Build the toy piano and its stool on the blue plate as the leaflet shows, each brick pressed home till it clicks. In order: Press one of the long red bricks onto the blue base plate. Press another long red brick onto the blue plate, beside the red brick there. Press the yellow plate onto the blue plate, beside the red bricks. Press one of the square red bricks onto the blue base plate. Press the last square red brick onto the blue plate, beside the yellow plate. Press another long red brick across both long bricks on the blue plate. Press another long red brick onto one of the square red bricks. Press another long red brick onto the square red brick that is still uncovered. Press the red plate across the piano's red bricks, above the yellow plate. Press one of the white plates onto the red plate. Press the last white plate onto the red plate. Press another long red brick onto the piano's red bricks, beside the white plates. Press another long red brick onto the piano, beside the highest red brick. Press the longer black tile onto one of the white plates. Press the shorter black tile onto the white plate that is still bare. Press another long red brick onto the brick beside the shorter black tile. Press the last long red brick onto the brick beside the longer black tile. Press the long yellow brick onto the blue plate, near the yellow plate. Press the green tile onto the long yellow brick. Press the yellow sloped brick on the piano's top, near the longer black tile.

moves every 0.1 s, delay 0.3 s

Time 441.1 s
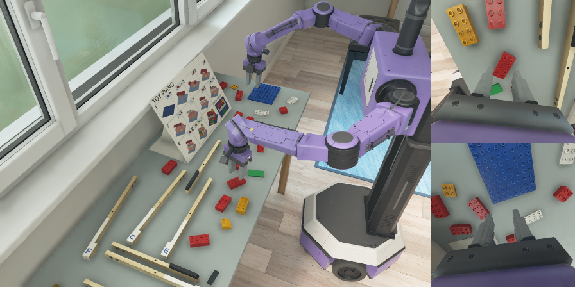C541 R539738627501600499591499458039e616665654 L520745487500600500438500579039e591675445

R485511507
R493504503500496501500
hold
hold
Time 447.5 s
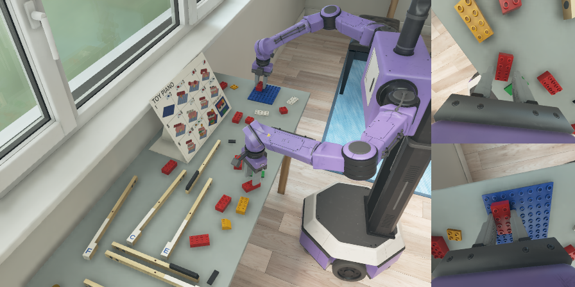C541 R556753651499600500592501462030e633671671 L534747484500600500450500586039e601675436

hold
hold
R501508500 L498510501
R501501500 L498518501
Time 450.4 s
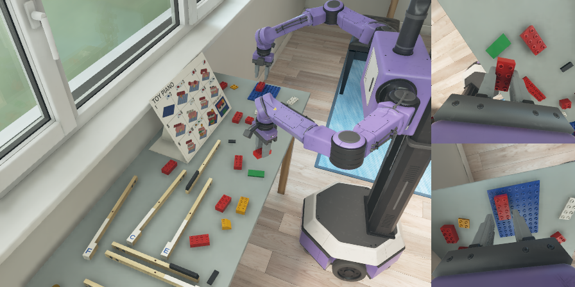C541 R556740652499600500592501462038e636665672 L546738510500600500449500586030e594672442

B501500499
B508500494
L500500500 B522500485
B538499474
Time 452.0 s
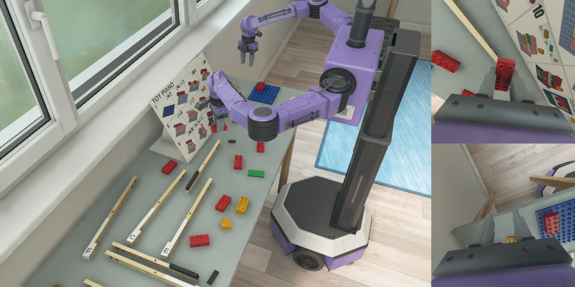C541 R541739685500600500584500445038e622665690 L504738548500600500466500594030e538672472

hold
hold
hold
hold
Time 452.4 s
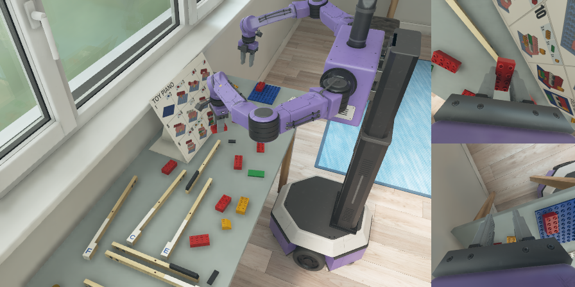C541 R540740685500600500584500445038e622665690 L504738548500600500466500594030e539673472

L503500508500498500500
L509500517500496500500
L518501534500491500500
L525502550499487500500e482497535
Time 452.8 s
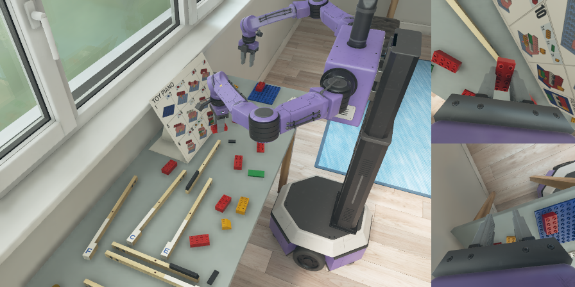C541 R541740684500600500584500445038e622665690 L504738548500600500465500594030e539672472

L531503563500484500500e479498547
L534503569500483500500e479498555
L536503571500482500500e482497561
L537502572501481500500e486496565
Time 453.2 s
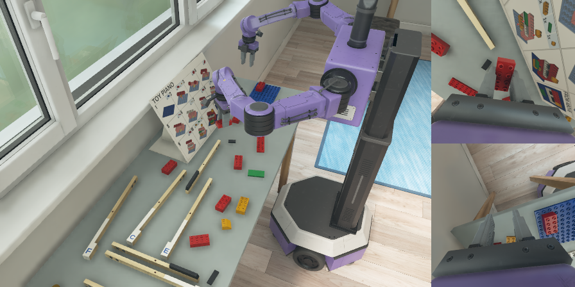C541 R541740684499600500584501445038e622665690 L510738559500600500456500590030e535672478

L537502573501481500500e491494568
L537502573501481500500e496497569
Re499497499 L537503573500481500500e502497572
L537502573501481500500e509497574
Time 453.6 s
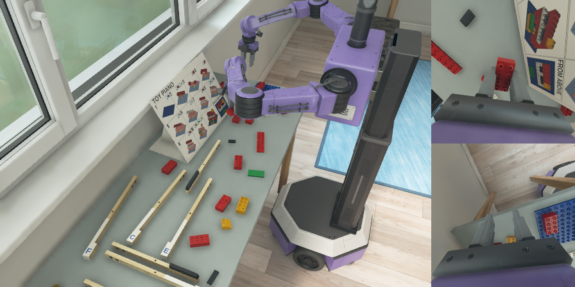C541 R541740684499600500584501445038e622665690 L524740586500600500436500576030e528670504

L537503573501481500500e515500572
L536502572501481500500e521501570
Re500501501 L535504569501482500500e528503567
L532506563501484501500e530507561
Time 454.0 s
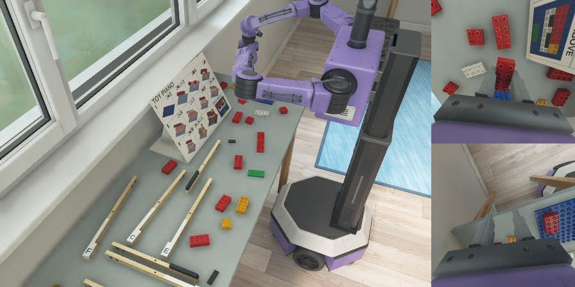C541 R541740684499600500584501445038e622665690 L535741608500600499422501563030e529669523

L525511549501487501500e527508547
L517514534501490500500e521509532
L508514518e513508518
L503511508501497500500e506508508
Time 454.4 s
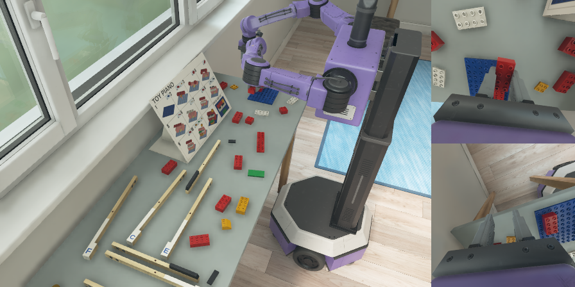C541 R541740684500600500584500445038e622665690 L547742630500600499411501546030e538670546

L500507503
L500505501
hold
hold
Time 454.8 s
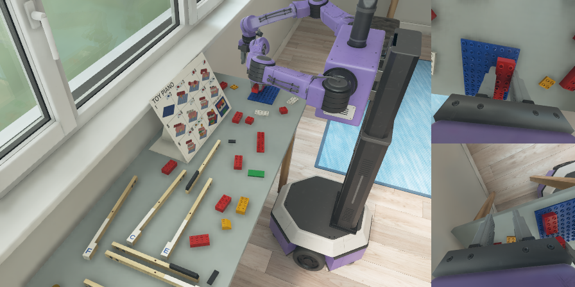C541 R541739684499600500584501445038e622665690 L550746637500600500408500539030e544673555

hold
L500502498500499500500
L501505498
L501509498
L501512499
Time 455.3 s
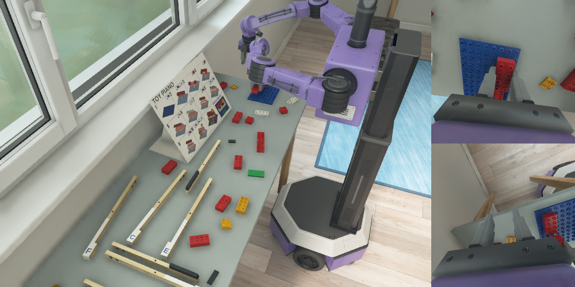C541 R541740684499600500584501445038e622665690 L550747637500600500408500539030e544674555

L500512500
L500510501
L500507501
L501505501
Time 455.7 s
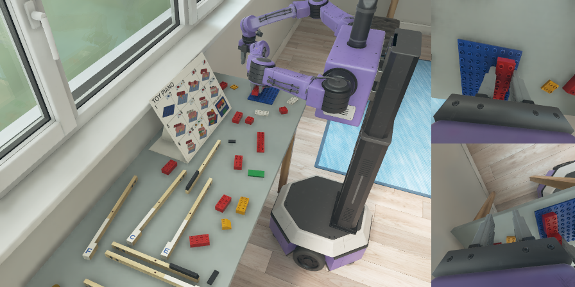C541 R541740684499600500584501445038e622665690 L550751636500600500408500538030e544675555

L501504500
L500504500
L500506500
L500510499
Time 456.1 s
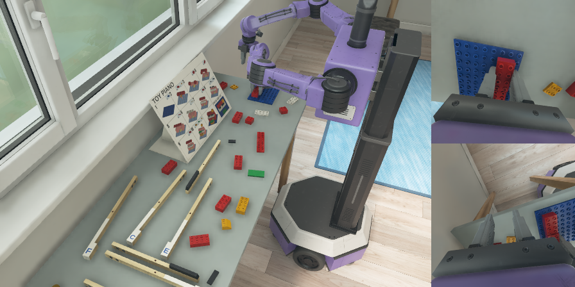C541 R541740684499600500584501445038e622665690 L550753637500600500408500538030e545676556

L500514499
L500517499
hold
L500515499
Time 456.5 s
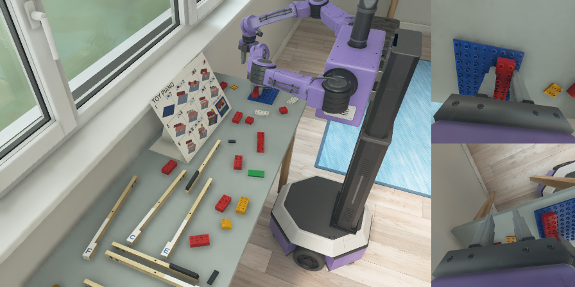C541 R541739684499600500584501445038e622665690 L550753637500600500408500538030e545677556

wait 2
L500507499e500505500
L500501499e499503499
L500500499
L500500499499500499510
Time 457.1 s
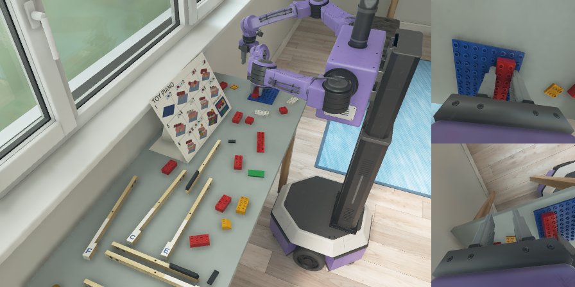C541 R541739684499600500584501445038e622665690 L550754637500600501408499538030e545677556

L500500499499499499508
hold
L500499500500500500500
R499500499500500499495 L500499500
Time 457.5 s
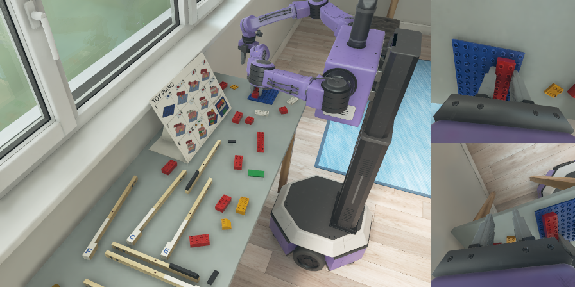C541 R541740684499600500584500445038e622665690 L550754637500600500408500538040e545678556

R495501491500501499500 L500494500
R489502481500503500500 L500488500
R477504463500506500500 L499483499
R467506447500509500500e463501479 L497480496
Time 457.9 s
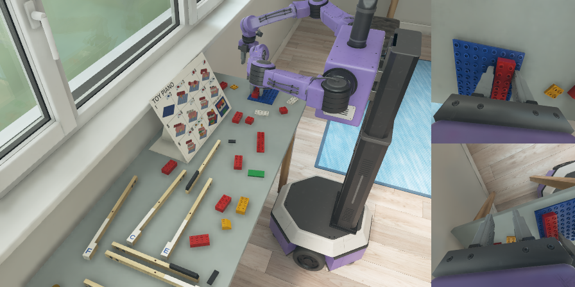C541 R541740684500600500584500445033e622665690 L550754637500600500407500538038e545677556

R462509438500511500500 L491476487
R462512438500511500500 L484473475
R471514452500509500500 L474474460e475483460
R482515470 L467478449e473484449
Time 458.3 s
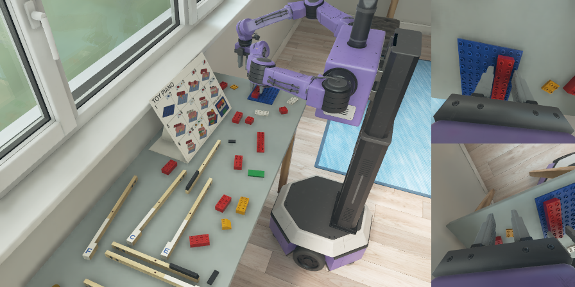C541 R532741672500600500579500439033e610665683 L550748636500600500408500538038e543673554

R492512486500503501500 L463482442e474487441
L462485441e478491439
L466491446
L471498454
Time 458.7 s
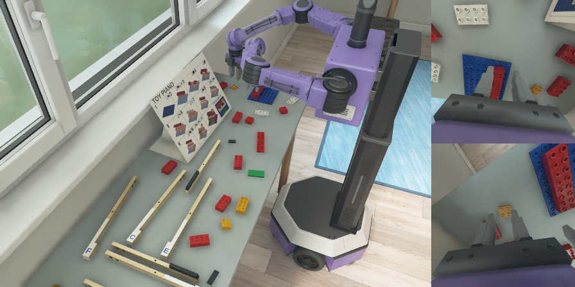C541 R523746657501600500573500432033e600667676 L541740623500600501408500538038e534667538

L480506468
L489510482
L496509492
L499506498
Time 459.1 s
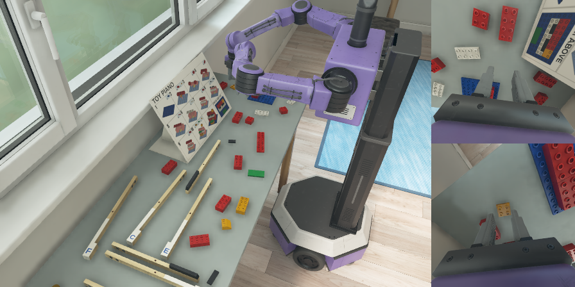C541 R523747656500600500573500431033e600666676 L530737607500600501407500538038e530666525

R500500500
hold
hold
R500509499
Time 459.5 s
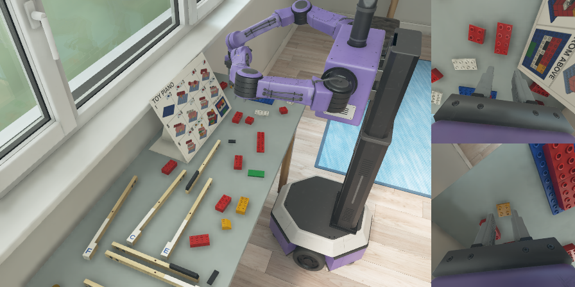C541 R523747656500600500573500431033e600666676 L528740603500600500408500538038e529666521

R501517499e498511499
R501522499e497513498
R501521499e498514499
R500515499
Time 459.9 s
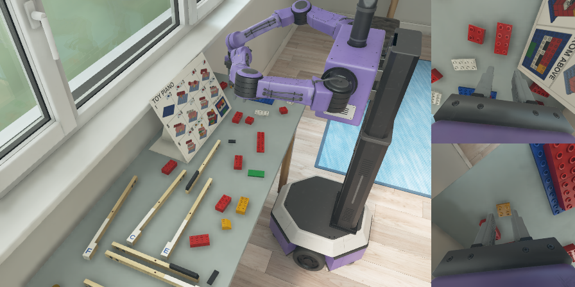C541 R523749656500600500573500431033e600668676 L528740603500600500408500538038e529667521

R500510500
R500505500
hold
hold
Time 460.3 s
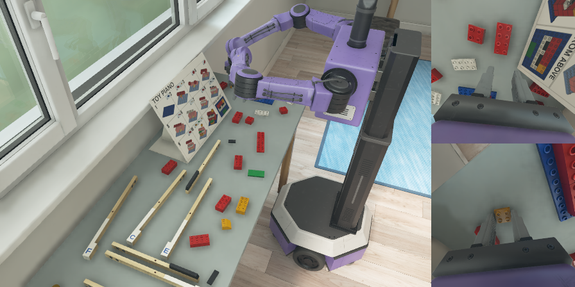C541 R523755656500600500573500431033e599671675 L527740603500600500408500538038e529667521

R500500500500501500467
hold
hold
hold
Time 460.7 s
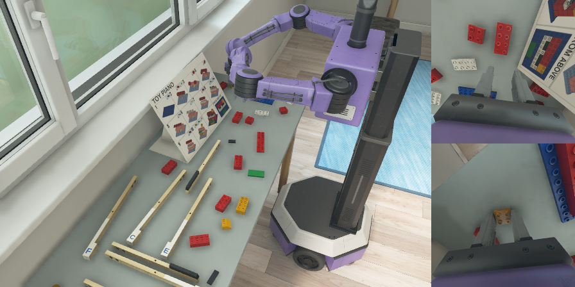C541 R523756656500600500573500431033e599672675 L527740603500600500408500538038e529667521

R500499500
R500492500
R501483500
R507470498500505500500
R516463494500512499500
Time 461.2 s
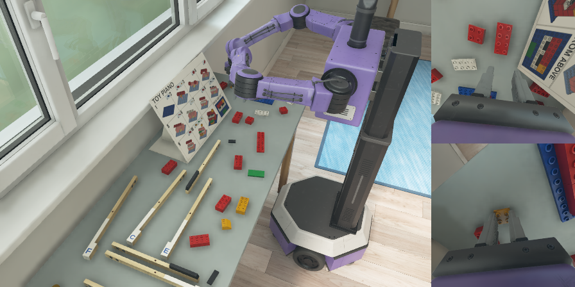C541 R523755656500600500572500431025e599671675 L527740603500600500408500538038e529667521

R531467488500527499500e523471516
R546477483500540499500e529472519
R559488478500551499500e534472520
R566495476499557499500e536472518
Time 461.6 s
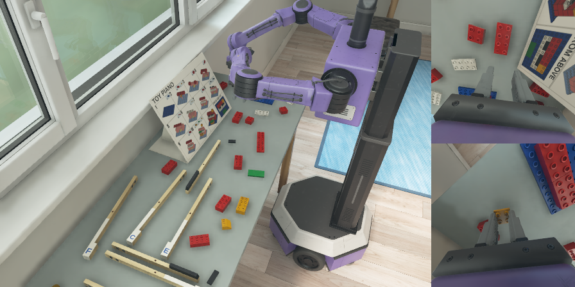C541 R527744654500600500563500422025e603663678 L527740603500600500408500538038e529667521

R567501475499557499500e533476514
R562505477499554499500e529481511
R548510481499543499500e519489507
R533513487500532499500e510495504
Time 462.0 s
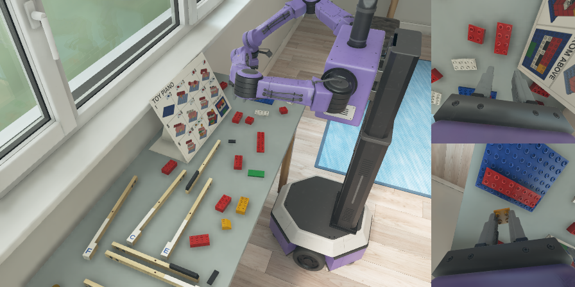C541 R547741647499600500507500400025e615654684 L528740603500600500408500538038e529667521

R518514493500519499500e502499501
R509512497500510499500
hold
R502504499
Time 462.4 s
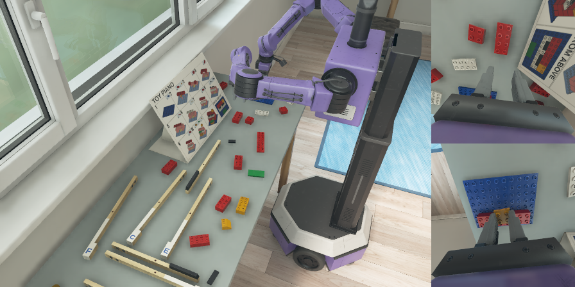C541 R560745641500600500465500406025e620651686 L528740603500600500408500538038e529667521

R501502500
hold
hold
hold
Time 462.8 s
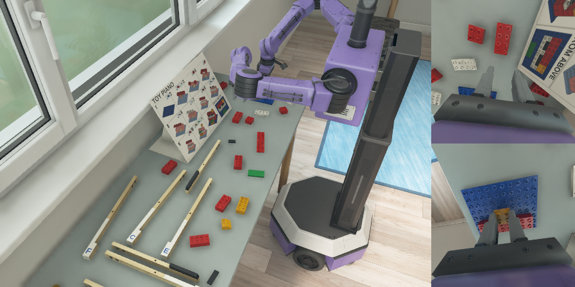C541 R561747641500600500462500408025e619652686 L527740603500600500408500538038e529667521

R499502500
R499504500500501501500
R499508500
R499511500
R499511500500500500500
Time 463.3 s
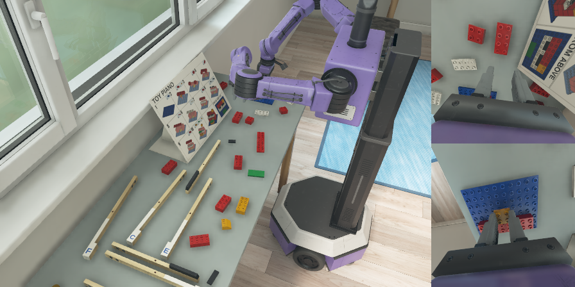C541 R561748641500600500462500408025e619652686 L528740603500600500408500538038e529667521

R499509500
R499507500
R499505500
R500504501
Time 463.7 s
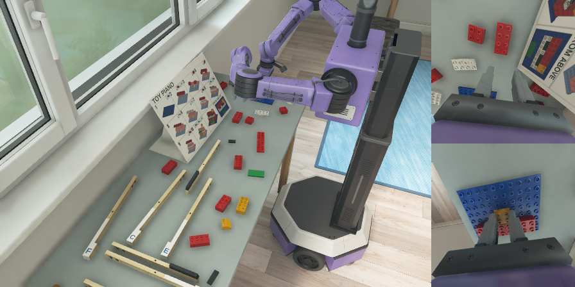C541 R560751641500600500461500408025e618653685 L527740603500600500408500538038e529667521

R500504501
R500506500
R500508500
R500511500
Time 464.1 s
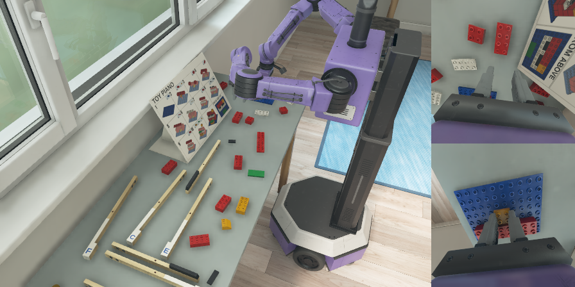C541 R560753641500600500461500408025e617654685 L527740603500600500408500538038e529667521

R500513500e498508501
Re498508501 L499500500
hold
hold
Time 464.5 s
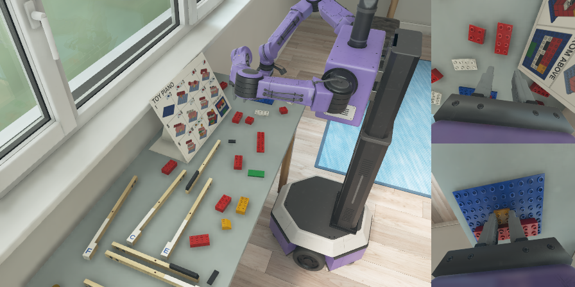C541 R560754641500600500461500408025e616655685 L528740603500600500408500538038e529667521

hold
R500505500
R500501500
R500500500
R500499500500500500510
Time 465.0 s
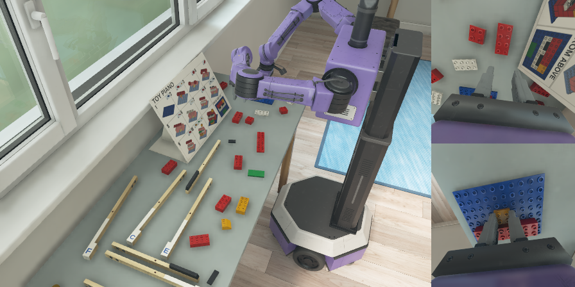C541 R560754641499600500461500408025e617655685 L528740603500600500408500538038e529667521

R501499500500500500508
hold
hold
R500499500
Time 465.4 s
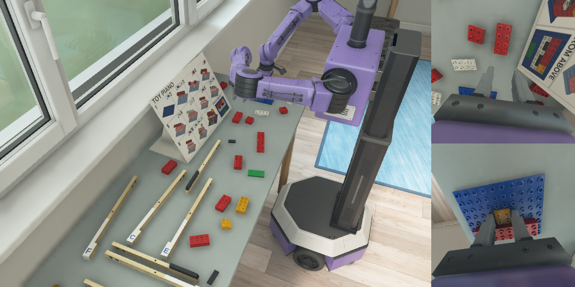C541 R560754641500600500461500408033e617655685 L527740603500600500407500538038e529667521

R500495500
R500489499
R501483498
R502480495500498500507
R508478485500492500500e505491500
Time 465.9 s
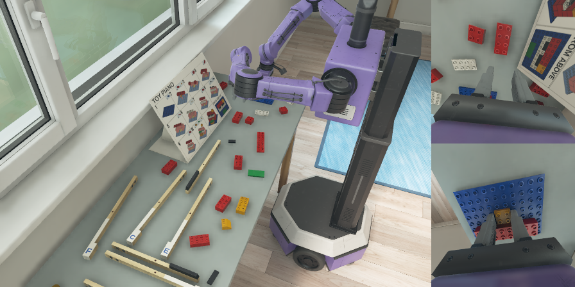C541 R560753641500600500461500408033e617654685 L527740603500600500407500538038e529667521

R514478472500485500500e501491497
R522483455500478500500e492491492
R529489443500473499500e482491487
R533494436500471499500e473491481
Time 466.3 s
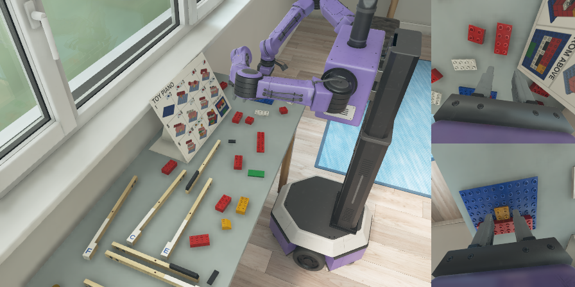C541 R561747640499600500464500407040e619651685 L527740603500600500408500538038e529667521

R534497434500471499500e468492477
R531502440500473500500e466497474
R526507450499476500500
R518512466499482500500 L500500500
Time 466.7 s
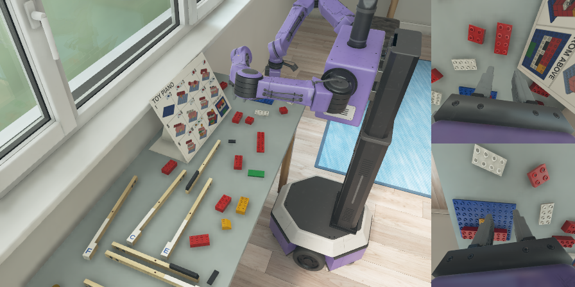C541 R571742620500600500496500400040e611647680 L527740603500600500408500538038e529667521

R510515480499488500500
R505511491
R502506497499497500500
R500502499
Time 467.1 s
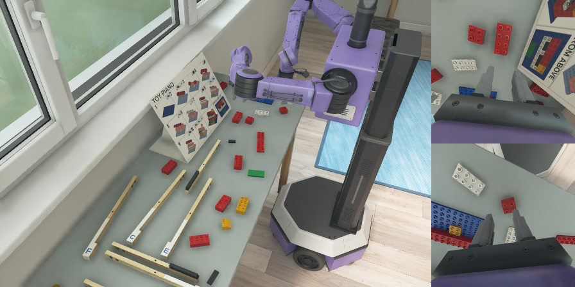C541 R579744604500600500522501402040e602648672 L527740603500600500408500538038e529667521

hold
hold
R500500500
R500504500
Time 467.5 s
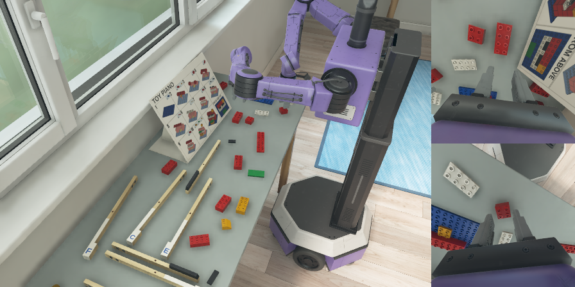C541 R579747602500600500526500403040e601649672 L527740603500600500408500538038e529667521

R501513500
R501520500
R500522500e492515497
R500519500e493514497
R500513500e495511497
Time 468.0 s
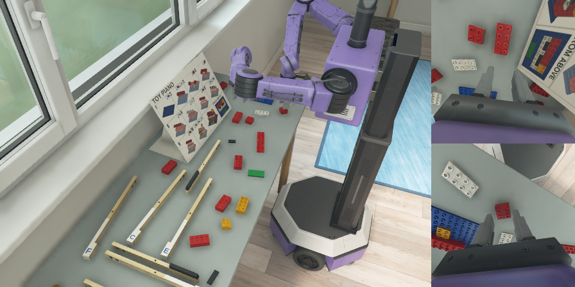C541 R579748602500600500526500403040e600650672 L527740603500600500408500538038e529667521

R500507500e498506500
hold
R500501500500500500461
hold
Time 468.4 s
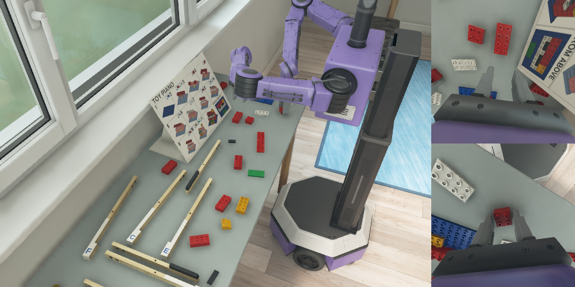C541 R579755602500600500526500403040e598655671 L527740603500600500408500538038e529667521

hold
hold
R500495500
R500486500
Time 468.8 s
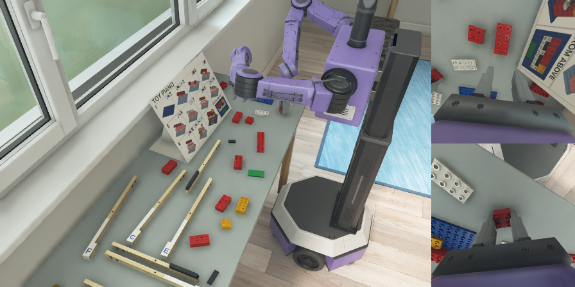C541 R579756602500600500526500403030e598655671 L527740603500600500408500538038e529667521

R499474505500502500500
R497463513500505500500e523476513
R491464529500511500500e534480523
R486473547500518499500e543488530
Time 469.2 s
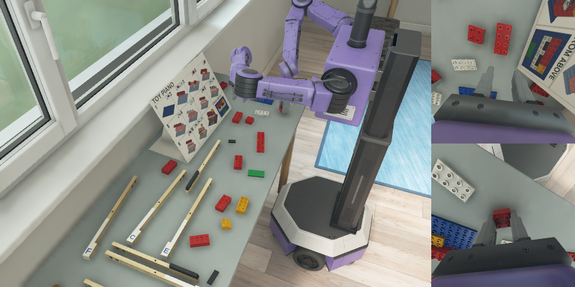C541 R579753602500600500526500403030e598654671 L527740603500600500408500538038e529667521

R481486564501524499500e548498534
R478494576501528499500e551505533
R477499580501529500500e549509529
R477501581501529500500e544510523
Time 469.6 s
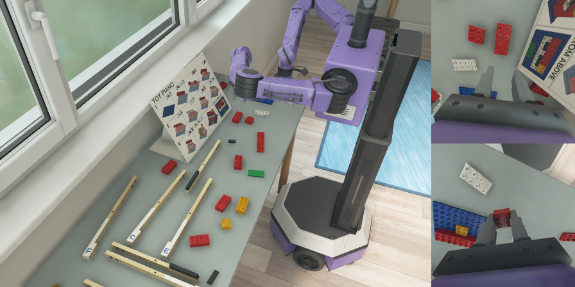C541 R576742613500600499512499401030e608647678 L527740603500600500408500538038e529667521

R480505571501527500500e532510516
R484511556501522500500
R489514537501515500500
R494515521501509500500
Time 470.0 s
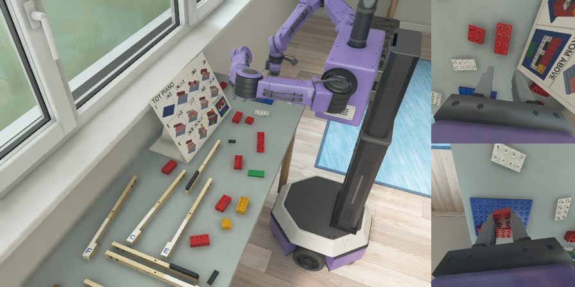C541 R568742642500600499475499403030e628651689 L527740603500600500408500538038e529667521

R497511509
R499507503
R500504501
hold
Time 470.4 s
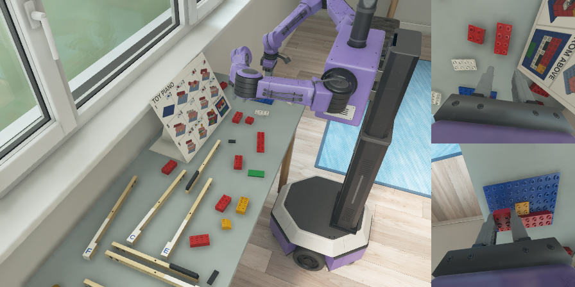C541 R566746652500600500462500408030e630653690 L527740603500600500408500538038e529667521

hold
hold
R499502500
R499504500
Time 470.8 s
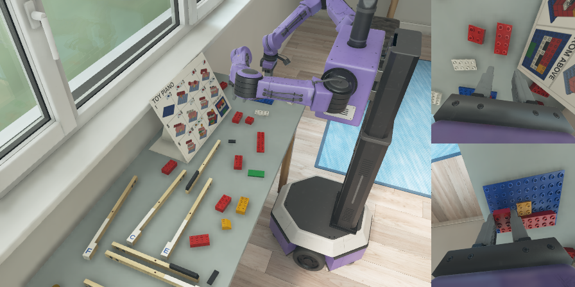C541 R566747652500600500462500408030e629653690 L527740603500600500408500538038e529667521

R499508500
R499511500
R499512500
R499510500
R499507501
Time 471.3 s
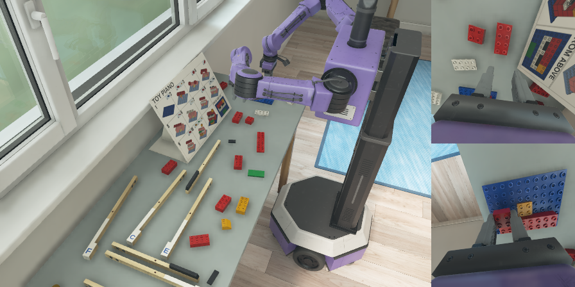C541 R565750652500600500462500408030e628654690 L527740603500600500408500538038e529667521

R499505500
R499503500
R500504500
R500505500
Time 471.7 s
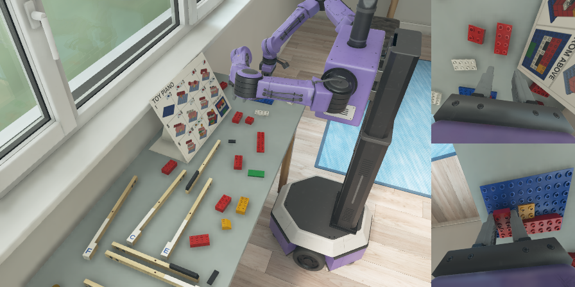C541 R565753652500600500462500408030e627655690 L527740603500600500408500538038e529667521

R501507500
R501510500
R501512500e498508501
hold
